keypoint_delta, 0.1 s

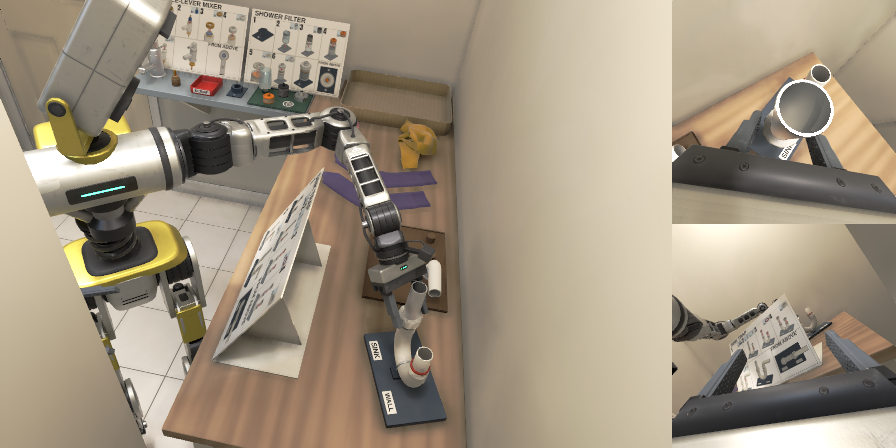R -372 787 550, 97 -26 3, 14 41 -90, 110. L 227 760 586, 36 78 -52, -82 0 -57, 61. Base. Camera 923, 6 67 74, 100 -10 0

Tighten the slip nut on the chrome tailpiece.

R500500500 L484501483552499514516499551 B500500500
